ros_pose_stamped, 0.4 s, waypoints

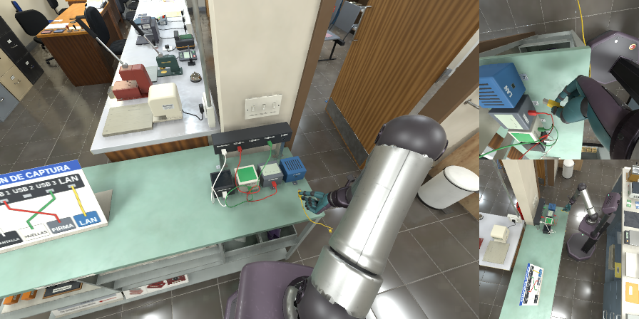R 478 -37 926, 36 89 -29, -14 -26 -96, 0, tips 16 36 124, 16 57 125, 6 45 63, -10 43 56, -22 42 51. Base. Camera 18 165 1685, 63 10 -77, 16 -99 0
pose: {position: {x: 0.4784, y: -0.0372, z: 0.9256}, orientation: {x: -0.785, y: 0.168, z: -0.104, w: 0.587}}
gripper: {position: 0.0000}
thumb: {thumb_x: 0.0162, thumb_y: 0.0361, thumb_z: 0.1243}
index: {index_x: 0.0163, index_y: 0.0572, index_z: 0.1254}
middle: {middle_x: 0.0064, middle_y: 0.0449, middle_z: 0.0628}
ring: {ring_x: -0.0104, ring_y: 0.0430, ring_z: 0.0562}
little: {little_x: -0.0220, little_y: 0.0420, little_z: 0.0511}
base: {forward: 0.0000, left: 0.0000, turn_left: 0.000}

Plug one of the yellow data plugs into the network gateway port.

pose: {position: {x: 0.5324, y: -0.0605, z: 0.9040}, orientation: {x: -0.735, y: 0.025, z: -0.007, w: 0.677}}
thumb: {thumb_x: 0.0219, thumb_y: 0.0707, thumb_z: 0.1068}
index: {index_x: 0.0230, index_y: 0.0237, index_z: 0.1066}
middle: {middle_x: 0.0063, middle_y: 0.0446, middle_z: 0.0633}
ring: {ring_x: -0.0107, ring_y: 0.0424, ring_z: 0.0557}
little: {little_x: -0.0216, little_y: 0.0420, little_z: 0.0512}
base: {forward: -0.0001, left: 0.0000, turn_left: 0.000}
